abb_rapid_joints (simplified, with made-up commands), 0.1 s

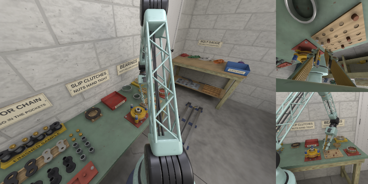R joints 46 42 106 -2 72 0, 395 -393 73, -47 44 -77, -70 -72 1, 25. Torso joints 27. Base. Camera 36 144 670, 51 -61 -61, -76 -65 0
MoveAbsJ [46.0,41.8,106.4,-1.8,71.6,-0.3], v10, fine, tool0;
g_MoveTo 24.9;
Set_torso [26.6];
Set_base [0.0,0.0,0.0];

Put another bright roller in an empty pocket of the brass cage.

MoveAbsJ [46.3,42.4,106.5,-1.1,71.2,-0.7], v80, fine, tool0;
Set_base [0.1,-0.2,0.0];
